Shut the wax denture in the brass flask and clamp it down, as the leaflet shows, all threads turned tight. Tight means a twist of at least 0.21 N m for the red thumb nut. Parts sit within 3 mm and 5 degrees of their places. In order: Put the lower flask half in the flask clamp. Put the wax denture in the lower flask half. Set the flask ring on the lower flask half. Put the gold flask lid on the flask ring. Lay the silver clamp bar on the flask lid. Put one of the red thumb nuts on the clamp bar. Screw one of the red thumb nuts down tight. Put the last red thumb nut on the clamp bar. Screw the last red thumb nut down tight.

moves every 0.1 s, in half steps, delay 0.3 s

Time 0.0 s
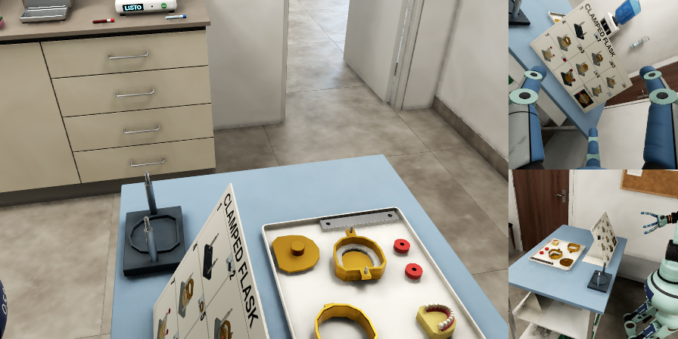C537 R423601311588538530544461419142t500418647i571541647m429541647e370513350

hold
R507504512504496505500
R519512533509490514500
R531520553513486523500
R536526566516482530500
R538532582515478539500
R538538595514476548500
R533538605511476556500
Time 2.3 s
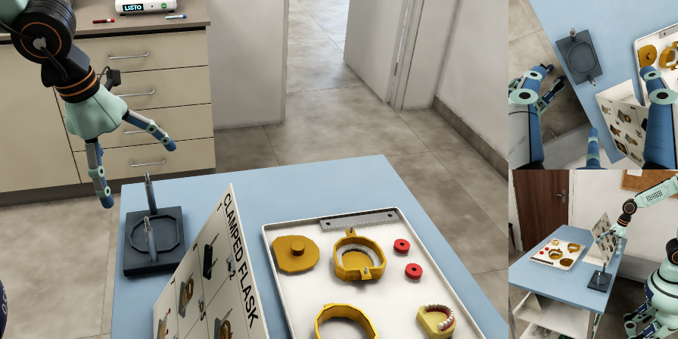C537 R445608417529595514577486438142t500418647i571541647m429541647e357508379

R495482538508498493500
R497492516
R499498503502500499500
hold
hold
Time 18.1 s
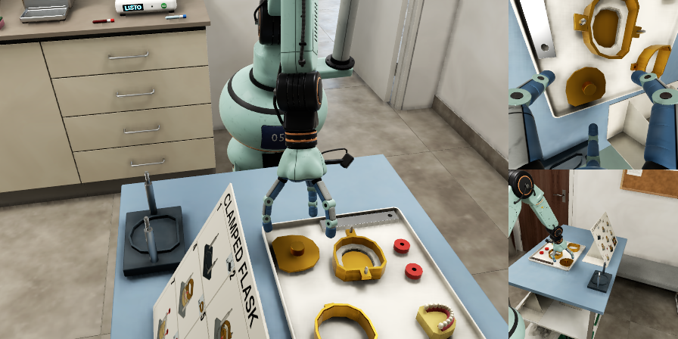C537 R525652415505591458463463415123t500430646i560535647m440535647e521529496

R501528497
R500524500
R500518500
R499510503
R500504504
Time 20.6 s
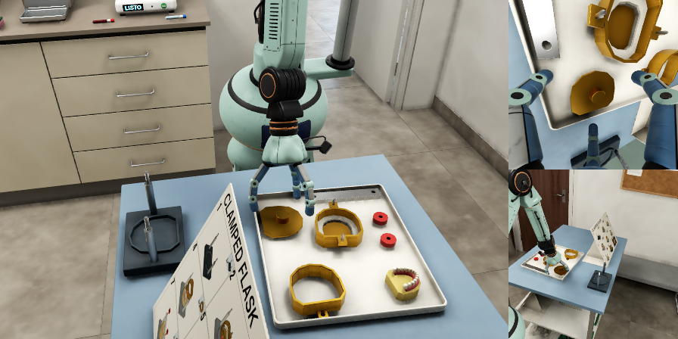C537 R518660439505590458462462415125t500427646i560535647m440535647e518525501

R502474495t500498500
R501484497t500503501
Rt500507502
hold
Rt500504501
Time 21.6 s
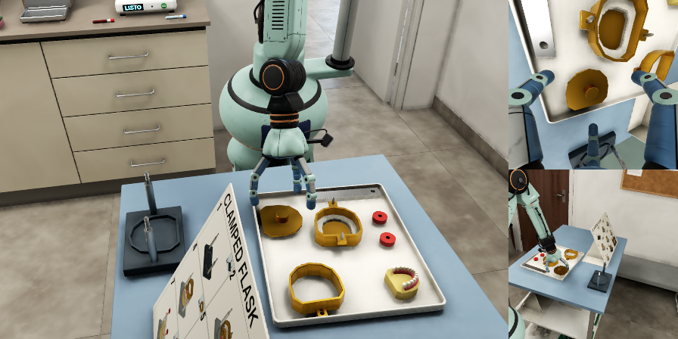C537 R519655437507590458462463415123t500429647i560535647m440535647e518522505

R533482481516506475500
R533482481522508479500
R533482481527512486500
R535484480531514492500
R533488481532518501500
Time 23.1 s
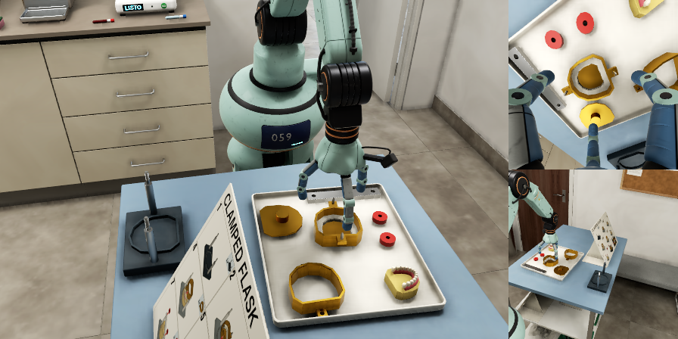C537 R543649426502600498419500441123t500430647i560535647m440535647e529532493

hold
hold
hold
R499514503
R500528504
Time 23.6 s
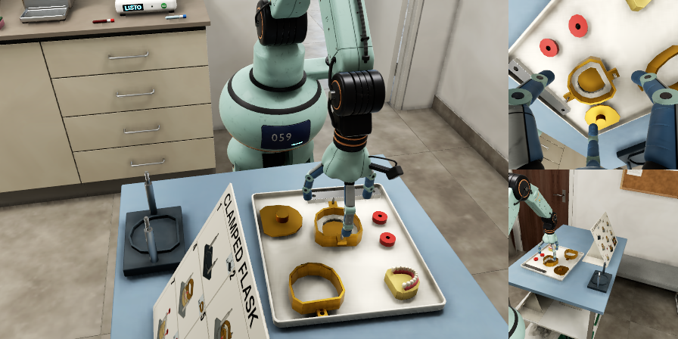C537 R544650425500600500415500447123t500430647i560535647m440535647e530534491

R500532504
R499532503
R498534501
R500534500
R500528500
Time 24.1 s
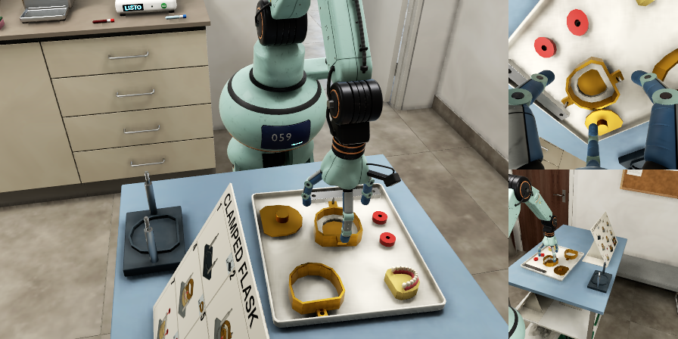C537 R544658426500600500415500447123t500430647i560535647m440535647e530536489

R500520500
R500510500
hold
hold
Rt500504500i497498500m504498500
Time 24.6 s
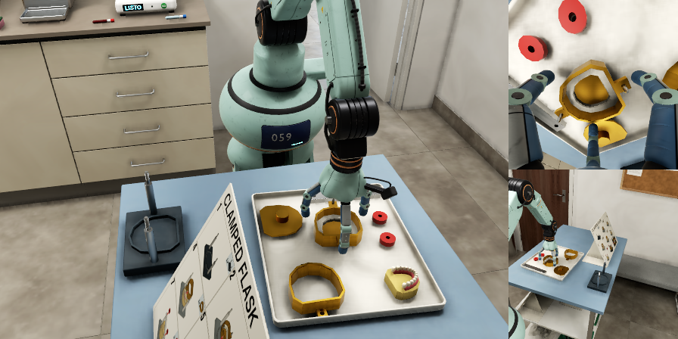C537 R544663426500600500415500447123t500430647i560535647m440535647e531540486

hold
Rt500504500i497498500m504498500
Rt500503500i497498500m504498500
Ri497498500m504498500
Rt500503500i497498500m504498500
Rt500503500i496498500m504498500
Rt500503500i501500500m504497500
Rt500503500i501500500m504497500
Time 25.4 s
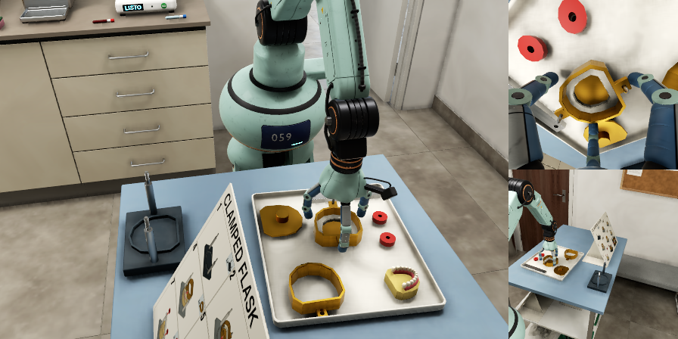C537 R544663426500600500415500447109t500436647i555532647m447531647e531539486

Rt500503500m504497500
Rt500503500m504498500
Rt500503500m500500499
Ri495497500m504497500
Rt500510500i483490500m516491499
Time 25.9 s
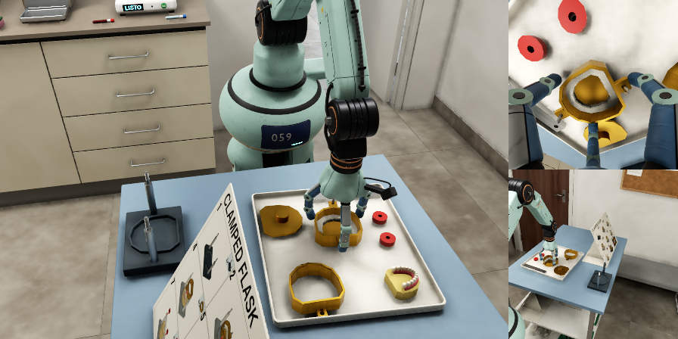C537 R544663426500600500415500447103t500442647i556532647m452528646e531539486

Rt500521498i469482497m530483494
Rt500528496i461478493m537478489
R501498502
R496486501i462479494m536479490
R489470500i463479494
R470460499500494500500t500528496
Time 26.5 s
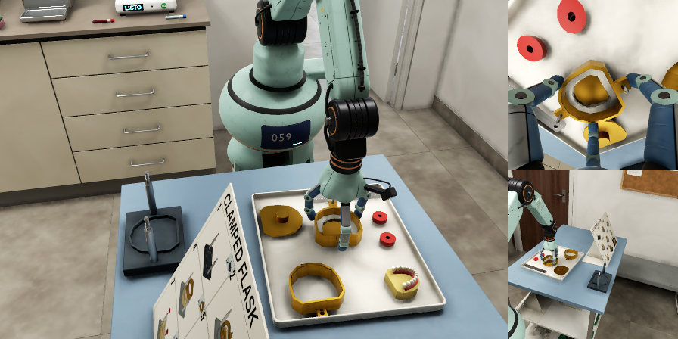C537 R544663426500600500415500447097t500444646i553530647m454526646e531539486

R448452498500486500500
R426450496500472500500
R414452494500460500500
R406456495500450500500
R404456496500444500500
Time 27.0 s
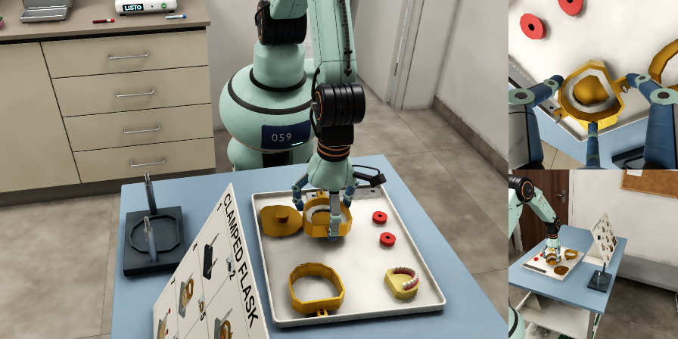C537 R531652425500600500424500435097t500443647i552529647m454526646e525534490

R402458496502440499500
R406460495502438499500
R406462495500436500500
R408462494500436500500
R408464494500438500500
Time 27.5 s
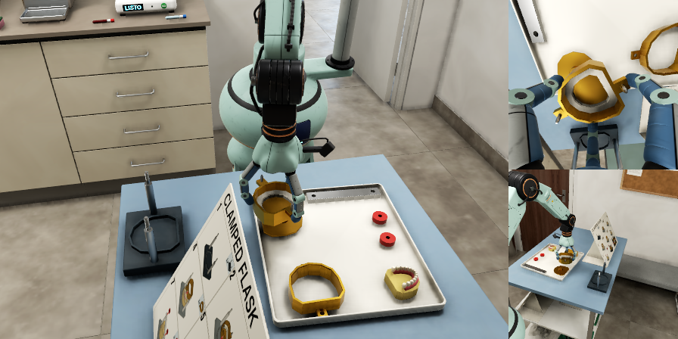C537 R507643424501600500464501407097t500443647i552529647m454526646e514530494

R406466495500436500500
R404468496500438500500
R402470496501440502500
R400472495501442502500
R398478496500446500500
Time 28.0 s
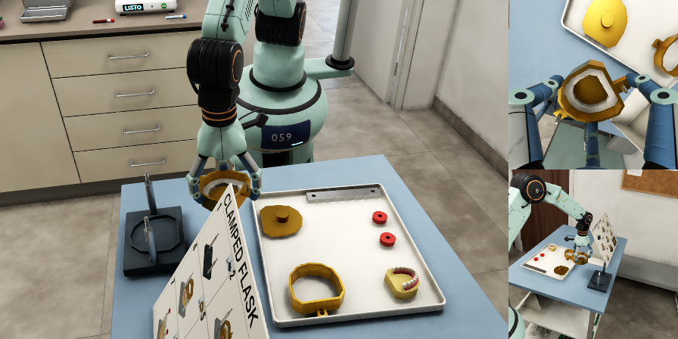C537 R479633422501600500528500404097t500443647i552529647m454526646e504531495

R400496495500456500500
R406518495498466501500
R437552496499482503500
R470578501
R494582500
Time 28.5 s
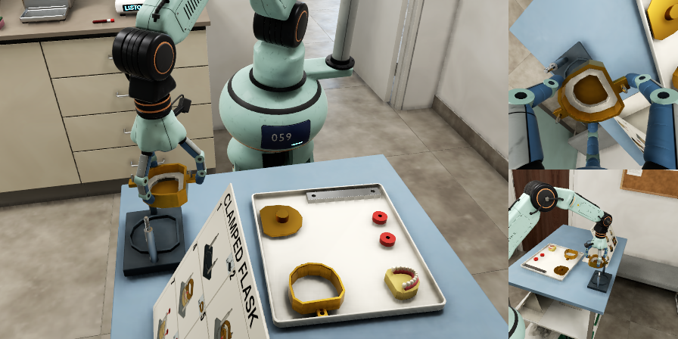C537 R454633420501600500564500423097t500443647i552529647m454526646e491538491

R501572502
R503554501500500500500
R503538501
R503518501
hold
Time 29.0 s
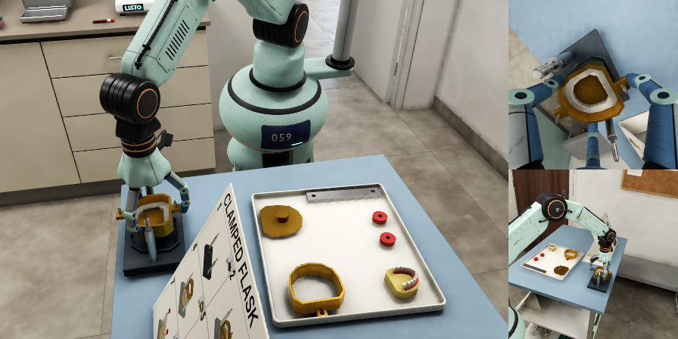C537 R450654420500600501565500424097t500443647i552529647m454526646e486547485

hold
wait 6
R500494500
R503494497498498501500
R502498495
R501502497
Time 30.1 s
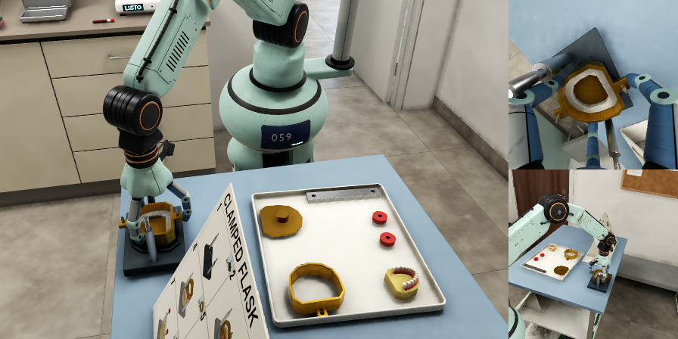C537 R450655420500600501565500424097t500443647i552529647m454526646e486548484

R500506500
R501508502
R501508502
R500506500
R500502500
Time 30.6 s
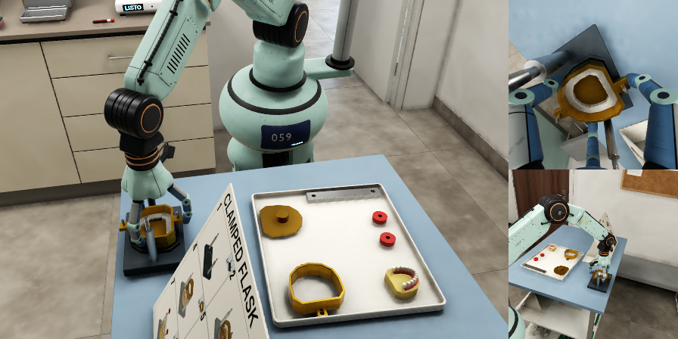C537 R451657419500600500566500425097t500443647i552529647m454526646e486549484

R500502500
R501504502
R501506502
hold
R500496500
hold
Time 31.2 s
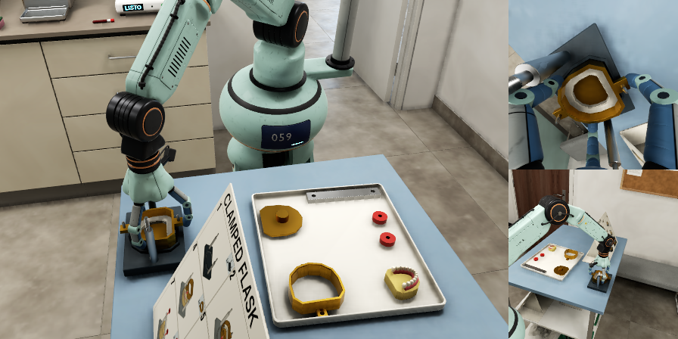C537 R451659419499600499566500425097t500444646i552529647m453526646e486549483

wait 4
R501502502t500517499i477488499m523487497
Rt500503500i496498500m504498500
Rt500498500i501501500m499501500
Rt500496500i503502500m497502500
Rt500492500i507504500m492505500
Rt500490500i509505500m489507500
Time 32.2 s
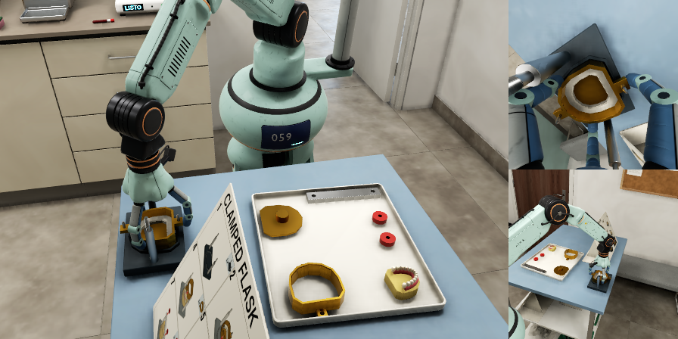C537 R451659419500600499566500425100t500442646i553530647m452527646e486549483

Rt500494500i504502500m492505500
R500498500i498499500m497502500
R500486500
R500472500
R500462500
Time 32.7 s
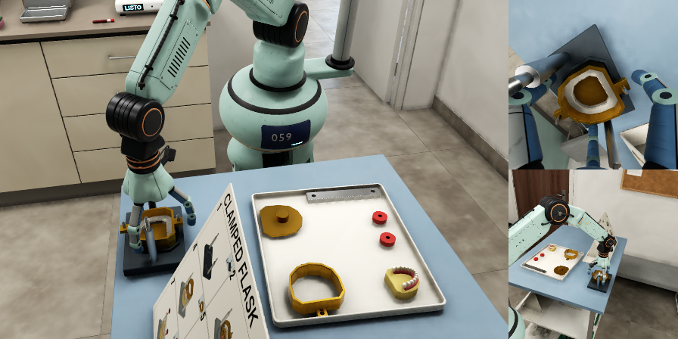C537 R451659420500600500566500425120t500433647i560534647m441533647e486549483

R500460500
R499468498
R499476498
R500486500
hold
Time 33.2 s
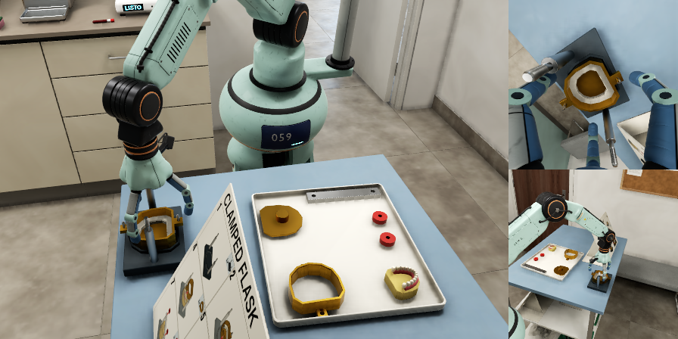C537 R451650420500600500566500425118t500433647i558533647m441533647e487545486

hold
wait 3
R499502498
hold
hold
hold
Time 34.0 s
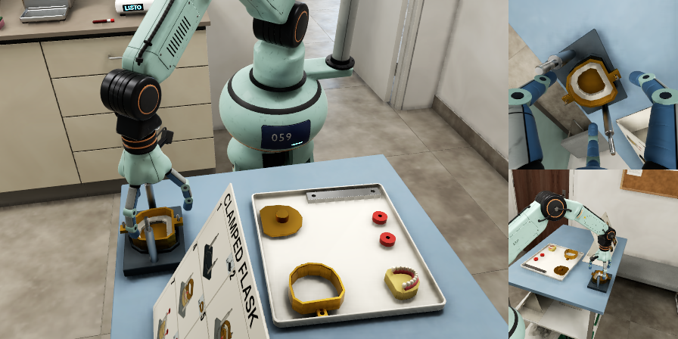C537 R451648419500600500566500425118t500433647i558533647m441533647e487544486

R502474499t500513500i491495500m510494500
R504448499498500501500i490495500
R511426500489500506500t500510500i491495500m510494500
R520414501478500510500t500504500i491495500m510494500
R543408501463498516500t500503500i490494500m511494500
R568410498453498518500t500504500i490494500m511494500
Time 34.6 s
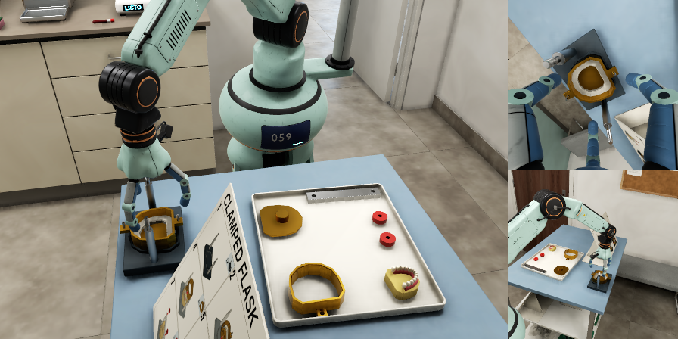C537 R451641419499600498566499425098t500444647i550529647m450528647e490539490

R593432492458498514500t500507500i491495500m505498500
R610462486470496505500t500509500i496498500m505498500
R621490480481496496500t500501500m502499500
R620508478493496492500t500507499i489493497m512493497
R619522474498496490500t500505500i498499500m501499500
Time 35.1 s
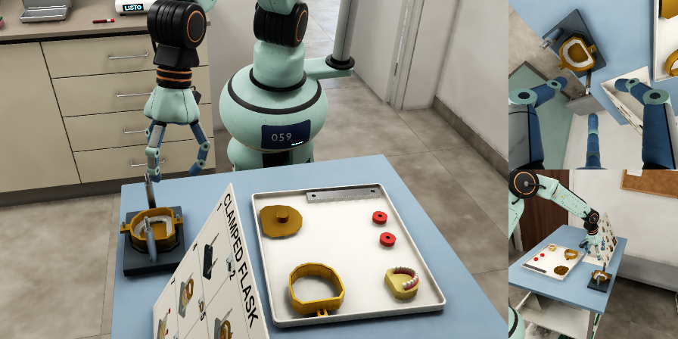C537 R472619417487592462568481430071t500453647i536521647m463522647e507519511

R618530472498494490500
R618538472498494490500t500502500
R615542471500496489500i502501500
R613544470500496489500
R613546470500494489500
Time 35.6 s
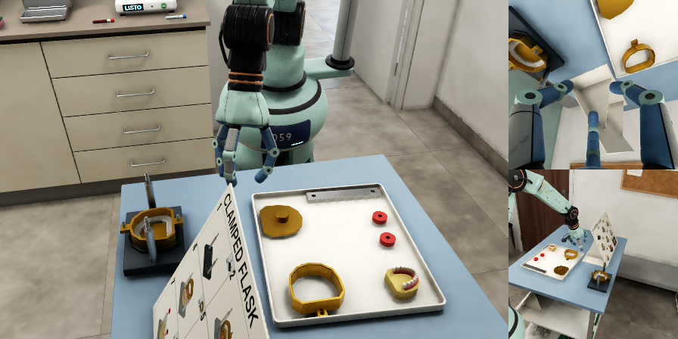C537 R501623411495591458569473433062t500459647i533519647m466519646e515520508

R611548466501494491500
R611550464508496493500
R610550463524498495500
R607550460540498500500
R600550458546498504500
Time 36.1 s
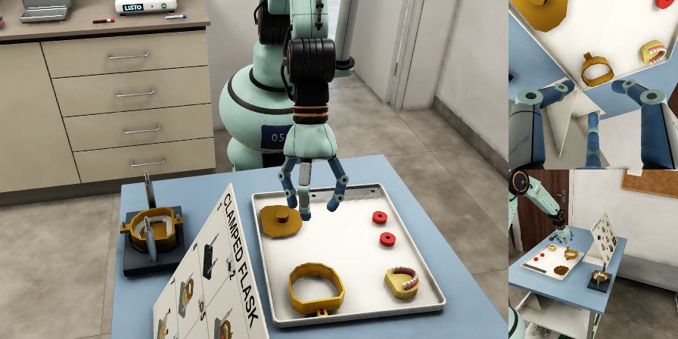C537 R535637402504592461569469435064t500460646i534520647m465520647e525529496

R589548460545498506500
R577542466532498505500
R568538472518498502500
R550532479506500500500
R535528485
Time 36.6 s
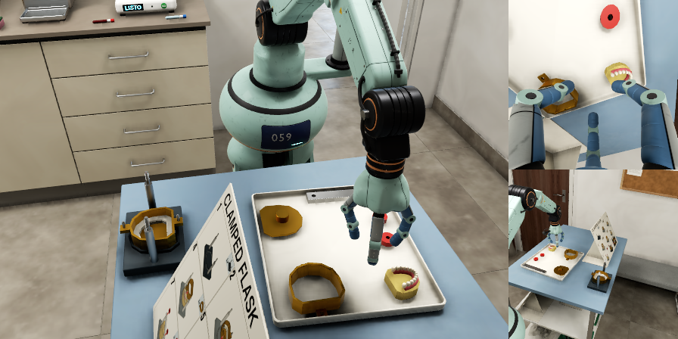C537 R559649394501600495571496429064t500460646i534520647m465520647e538559474

R517516489
R507506495
hold
hold
R499506503498498501500
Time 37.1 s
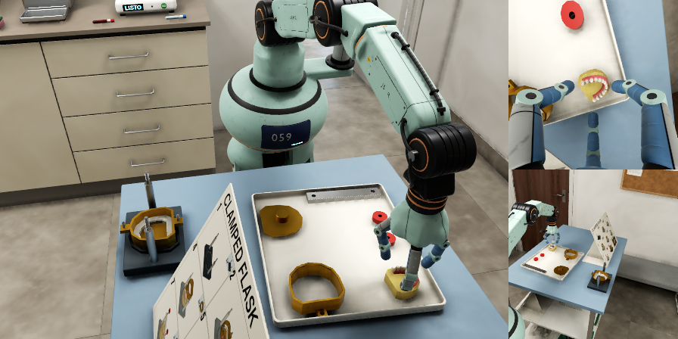C537 R570656390500600501571500429064t500460646i534520647m465520647e543572469

R500512506
R500518506
R501520502
R500520500
R500514500
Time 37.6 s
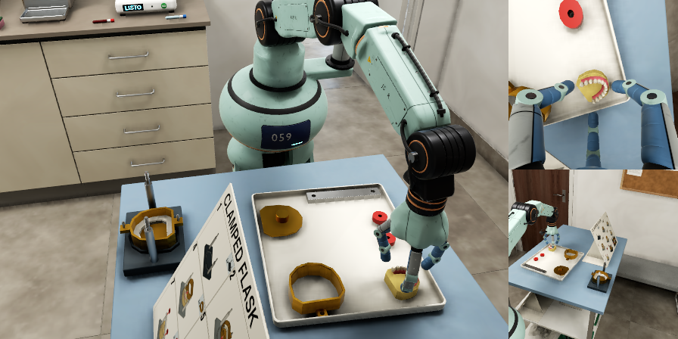C537 R570657391500600500571500430064t500460646i534520647m465520647e543571470

R500508500
hold
hold
R500502500t500505500i496497500m504497500
R499504498
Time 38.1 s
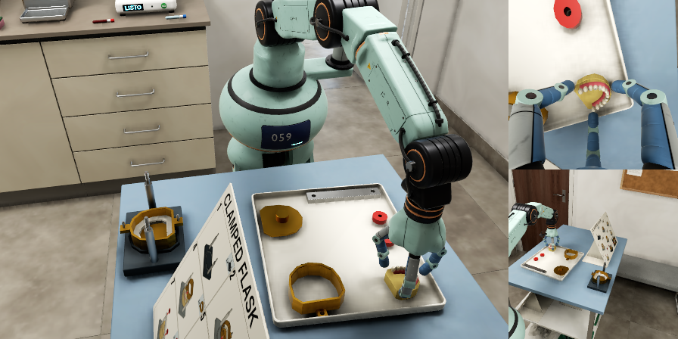C537 R570661391500600500571500430064t500460646i534520647m465520647e544572469

Rt500505500i495498500m505498500
R500500500t500505500i495498500m505498500
Rt500505500i495498500m505498500
Rt500502500i500499500m505497500
Ri499499500m501499500
Rt500505499i493496498m506497498
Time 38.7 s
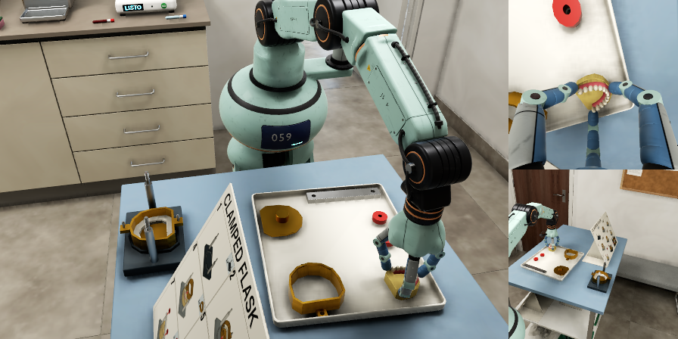C537 R570662391500600500571500430052t500466647i529517647m471517647e543573469

Rt500509497i487493496m510494496
R498498501t500512496i485491494m514492494
R495486504
R486472509t500510497
R465470522500510500500
R443472535500522500500m515493495
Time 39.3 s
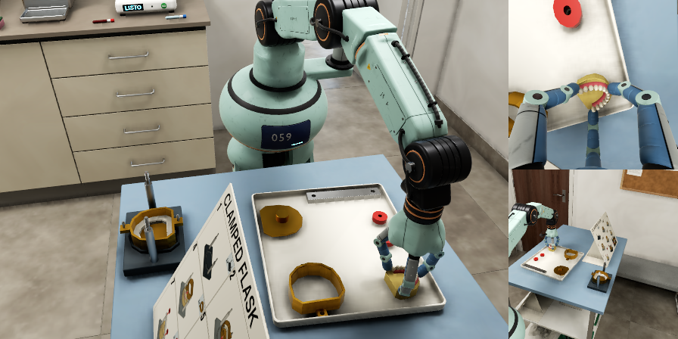C537 R569661391500600500571500430048t500468646i528516647m471516647e543571470

R424474542500542500500
R418478544500558500500
R419482541503564501500
R424484535503566501500
R426486530500568500500
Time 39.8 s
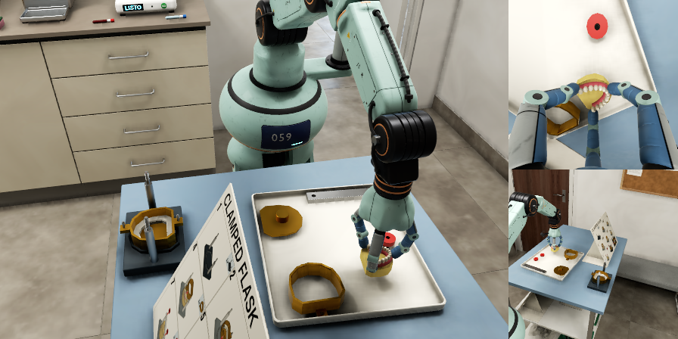C537 R551653401500600499543499410048t500468646i528516647m471516647e535553476

R430486529500566500500
R432486528503566501500
R434488523503568501500
R433490521500568500500
R435490520500566500500
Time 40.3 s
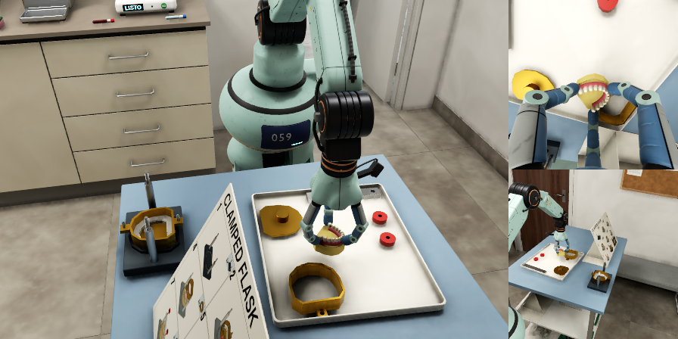C537 R531650409500600500480500402048t500468646i528516647m471516647e525543482

R437490520501566502500
R436490518501566502500
R436490518500566500500
R435490516500568500500
R433490515501568502500
